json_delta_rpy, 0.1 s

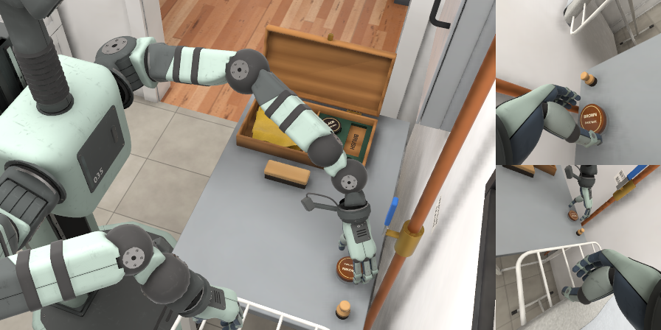R 459 -234 174, -18 -10 -98, 86 47 -21, 30, tips 13 18 105, 17 61 106, 3 61 105, -11 61 102. L 663 21 49, 0 1 -100, -61 79 1, 69, tips 12 2 105, 18 -80 105, 3 -80 105, -10 -80 102. Base. Camera 632 -554 1049, -20 59 -78, 94 34 1

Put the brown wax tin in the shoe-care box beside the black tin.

{"left": {"position": {"x": 0.1, "y": -0.8, "z": -7.6}, "grip": 0.86}}
